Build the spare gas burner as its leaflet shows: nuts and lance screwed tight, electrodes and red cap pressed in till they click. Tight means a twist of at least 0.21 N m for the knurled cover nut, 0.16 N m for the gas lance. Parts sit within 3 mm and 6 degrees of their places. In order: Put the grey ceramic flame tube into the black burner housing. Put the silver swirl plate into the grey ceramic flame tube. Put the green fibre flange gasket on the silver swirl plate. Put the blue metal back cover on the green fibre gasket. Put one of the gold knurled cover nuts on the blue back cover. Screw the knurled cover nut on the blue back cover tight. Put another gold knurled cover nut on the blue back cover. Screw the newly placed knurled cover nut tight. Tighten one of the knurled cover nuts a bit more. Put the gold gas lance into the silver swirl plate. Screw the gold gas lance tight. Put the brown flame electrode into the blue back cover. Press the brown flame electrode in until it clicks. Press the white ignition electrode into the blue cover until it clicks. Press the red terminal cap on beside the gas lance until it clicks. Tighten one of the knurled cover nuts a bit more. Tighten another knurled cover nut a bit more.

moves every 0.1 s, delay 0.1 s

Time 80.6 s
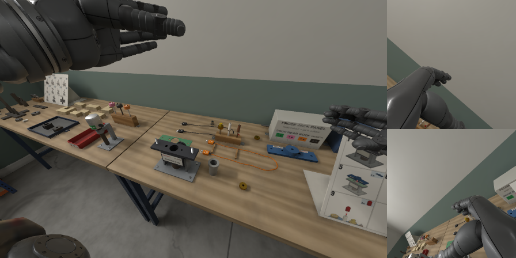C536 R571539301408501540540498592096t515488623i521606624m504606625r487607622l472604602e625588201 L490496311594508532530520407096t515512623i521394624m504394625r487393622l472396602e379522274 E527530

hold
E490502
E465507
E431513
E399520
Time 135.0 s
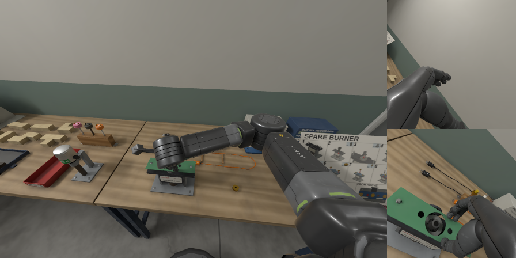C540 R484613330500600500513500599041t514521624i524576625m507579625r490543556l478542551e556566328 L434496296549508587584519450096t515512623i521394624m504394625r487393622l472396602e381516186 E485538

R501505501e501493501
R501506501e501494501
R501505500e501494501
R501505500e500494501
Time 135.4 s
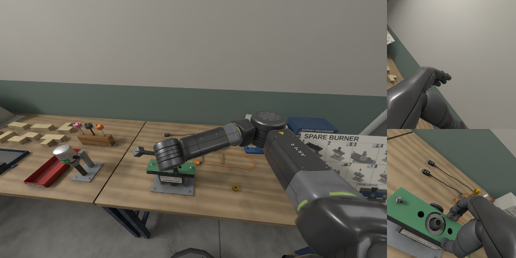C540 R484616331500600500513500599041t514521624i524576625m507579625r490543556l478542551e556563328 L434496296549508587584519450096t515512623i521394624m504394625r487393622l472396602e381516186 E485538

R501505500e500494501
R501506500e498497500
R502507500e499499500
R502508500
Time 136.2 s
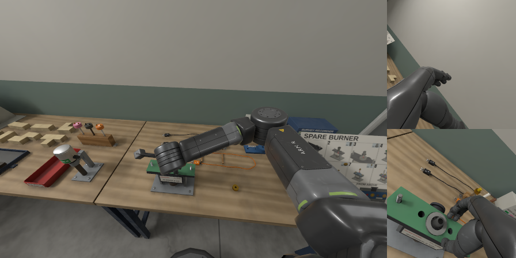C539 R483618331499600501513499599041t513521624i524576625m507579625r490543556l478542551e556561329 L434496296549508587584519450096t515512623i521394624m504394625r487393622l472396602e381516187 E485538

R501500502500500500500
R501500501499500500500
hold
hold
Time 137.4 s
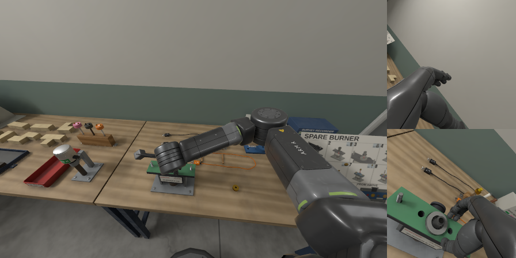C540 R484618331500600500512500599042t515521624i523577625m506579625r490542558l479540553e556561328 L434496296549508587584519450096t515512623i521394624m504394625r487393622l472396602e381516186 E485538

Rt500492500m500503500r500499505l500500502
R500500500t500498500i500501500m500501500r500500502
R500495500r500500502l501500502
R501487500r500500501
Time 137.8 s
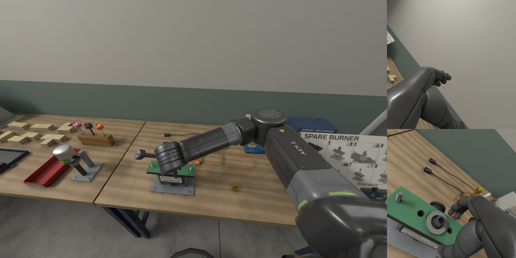C540 R484619330500600500513500599062t515508624i524585626m506585625r490540565l478539557e556561328 L434496296549508587584519450096t515512623i521394624m504394625r487393622l472396602e381516186 E485538

R507475503501501501500t500495500i500506500m500506500l500500502e506478500
R518465507503504501500l500500501e513456498
R531467513506508501500t500495500e523455496
R544481517508512501500e532473494
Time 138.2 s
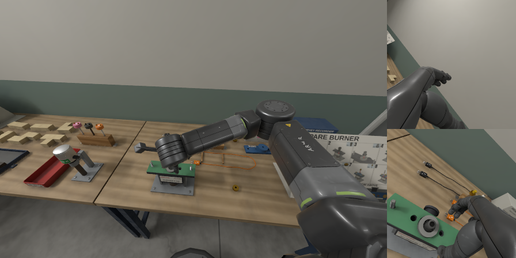C540 R487610332499600502515498599068t515506624i524589625m506589625r490540566l478539559e559552328 L434496296549508587584519450096t515512623i521394624m504394625r487393622l472396602e381516186 E485538

R551497520508514501500e538486492
R553504523509515502500e538490490
R552512522509514502500e539503490
R552513521509514503500e540510488
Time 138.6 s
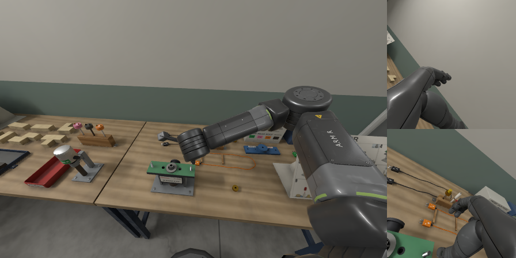C539 R509607342498599516536486592072t515504624i524590625m506590625r490540566l479539559e577544324 L434496296549508587584519450096t515512623i521394624m504394625r487393622l472396602e381516186 E485538

R553512522508514503500e541511485
R552512522507514504500e540512481
R552513522505514504500e538510480
R552512523503515504500e538510478
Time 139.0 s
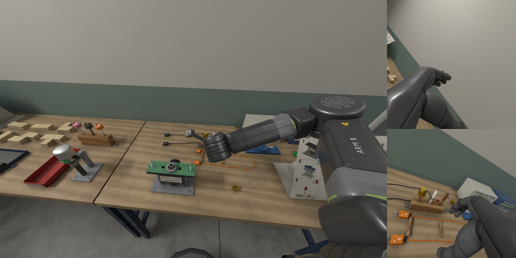C540 R530612351497596527555479581072t515504624i524590625m506590625r490540566l479539559e595549316 L434496296549508587584519450096t515512623i521394624m504394625r487393622l472396602e381516186 E485538

R552512523501514504500e535513476
R552512523500514504500
R552511524499514503500
R551512524497514503500
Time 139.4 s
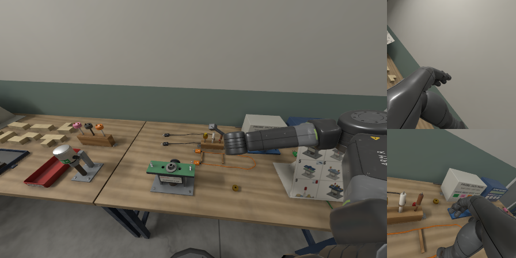C539 R552617361497596529571482568072t515504624i524590625m506590625r490540566l479539559e608554307 L434496296549508587584520450096t515512623i521394624m504394625r487393622l472396602e381516186 E485538

R552512524494514503500e516503484
R551511524493514503500e510501489
R551511525492514502500e506498494
R551512524491514502500
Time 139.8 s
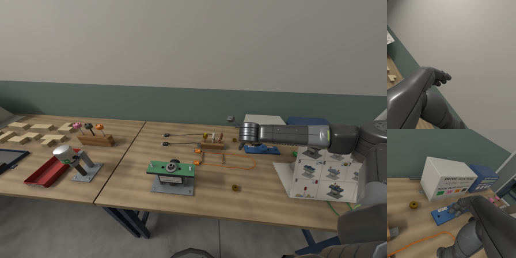C539 R571622369498598522583489555072t515504624i524590625m506590625r490540566l479539559e613555302 L434496296549508587584520450096t515512623i521394624m504394625r487393622l472396602e380516186 E485538

R551512524491514501500
R550512524491514500500
R545517523491513500500
R541523521492512500500
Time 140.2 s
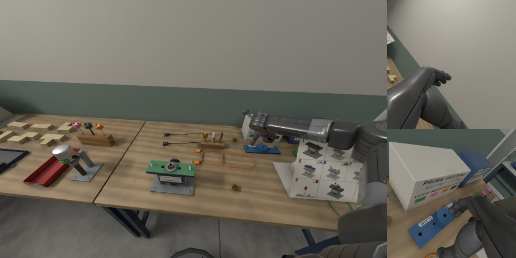C540 R595628380499600507593498536072t515504624i524590625m506590625r490540566l479539559e610556304 L434495296549508587584519450096t515512623i521394624m504394625r487393622l472396602e381516186 E485538

R531525515495509499500
R517522508497505499500e487507511
R506515503
R500506501
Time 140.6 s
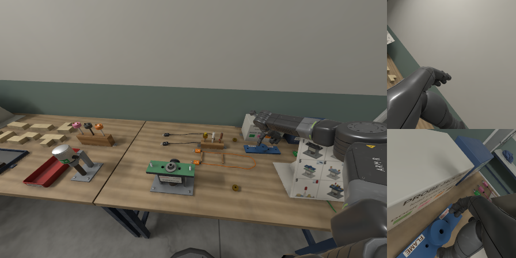C540 R606638385499600500597501526072t515504624i524590625m506590625r490540566l479539559e605559309 L434496296549508587584520450096t515512623i521394624m504394625r487393622l472396602e380516186 E485538

hold
hold
hold
hold
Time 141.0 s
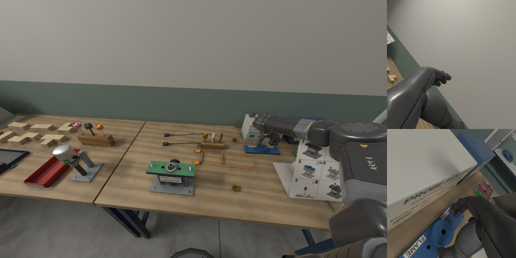C540 R606639385500600500597500526072t515504624i524590625m506590625r490540566l479539559e605560309 L434496296549508587584519450096t515512623i521394624m504394625r487393622l472396602e380516186 E485538

hold
R498498500
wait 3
R499506500
R498513500
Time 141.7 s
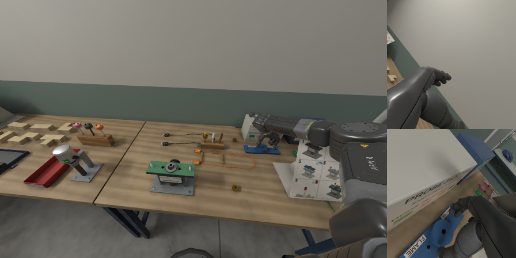C540 R606640385500600500597500526072t515504624i524590625m506590625r490540566l479539559e605560309 L434496296549508587584519450096t515512623i521394624m504394625r487393622l472396602e380516186 E485538

R498517500
R498515500
R499509500
hold
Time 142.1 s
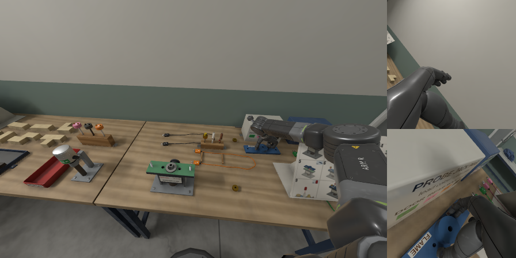C540 R605646385500600500597500526072t515504624i524590625m506590625r490540566l479539559e603563310 L434496296549508587584519450096t515512623i521394624m504394625r487393622l472396602e380516186 E485538

R500499500
Rt500504500i500497500m500497500
Rt500506500i500495500m500495500
Rt500506500m500495500
Rt500505500i500495500m500495500
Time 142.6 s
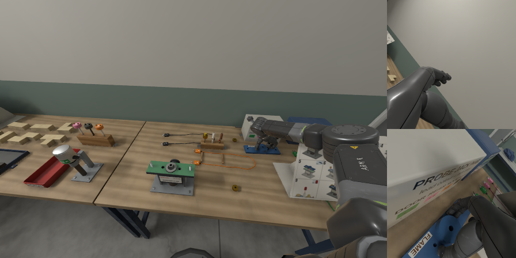C540 R605646385500600500597500526063t515508624i524586625m506586625r490540566l479539559e603563311 L434496296549508587584519450096t515512623i521394624m504394625r487393622l472396602e380516186 E485538

Rt500505500i500495500m500495500
Rt500505500i500495500m500495500
Rt500504500i500495500m500495500
Rt500504500i500495500m500495500
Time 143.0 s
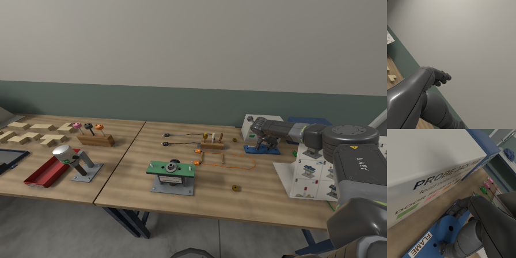C540 R605646385500600500597500526052t515513624i524581625m506580625r490540566l479539559e603563311 L434496296549508587584519450096t515512623i521394624m504394625r487393622l472396602e380516186 E485538

Rt500499500i500495500m500495500
Rt499500500i500499500m500499500
Rt500511499i499495499m500496499r500500498l500500499
Rt502524496i499491499m500492498r500500497l501500497
Rt503531494i499487498m500487497
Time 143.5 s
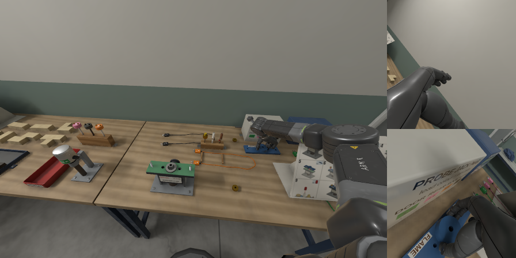C540 R605646385500600500597500526048t515515624i524578625m506578625r490540565l479539558e603563310 L434496296549508587584519450096t515512623i521394624m504394625r487393622l472396602e380516186 E485538

Rt502529494r500500497l501501497
Rt502529493i499484497m499485496r500500497l501501497
Ri498484497m499484496
Rr500500497l500500498
